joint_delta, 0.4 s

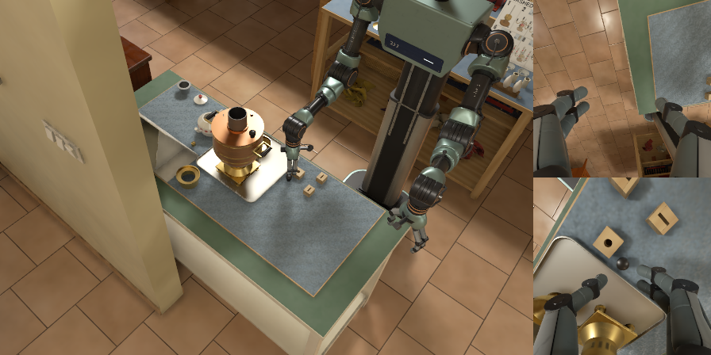R joints 14 -2 71 -2 -85 -44, 492 -220 100, 0 0 -100, 71 70 0, 40, tips 0 -29 146, 12 28 147, -12 28 147. L joints 56 10 52 6 -108 68, 660 333 381, 1 1 -100, -27 -96 -1, 92, tips 0 55 145, 12 -55 146, -12 -54 147. Torso joints 928. Base. Camera 1549 466 1664, -48 -37 -80, -64 77 4

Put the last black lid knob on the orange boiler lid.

R519500400495583499500t500500500i500499500m500499500 L500500499500500500499t500500500i500500500m500499500 B500500500
